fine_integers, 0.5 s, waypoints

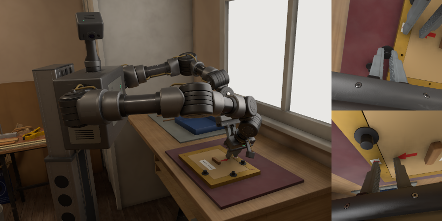R 604 -20 43, -22 50 -83, -90 -43 -2, 26. L 621 58 74, 15 -32 -94, -90 -43 0, 12. Base. Camera 414 -1068 556, -7 96 -28, 100 6 -5
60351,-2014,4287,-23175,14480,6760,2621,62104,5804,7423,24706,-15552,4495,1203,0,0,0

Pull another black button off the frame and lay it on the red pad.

60171,-1768,2798,-23286,14613,6895,2636,64530,7118,4430,23174,-14569,7063,4,0,1,0
